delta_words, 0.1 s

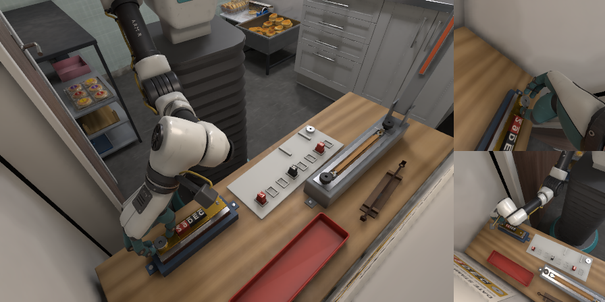R -172 471 207, 0 100 0, -78 0 -63, 28, tips 15 25 124, 24 69 126, 6 68 125, -10 42 56, -22 41 51. Base. Camera 551, -6 73 68, 100 8 0

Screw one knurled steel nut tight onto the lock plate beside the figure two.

R down 1 near 1 ccw 29 open 1t500499500i500501500m500500500r500499504l500499503 B500500500
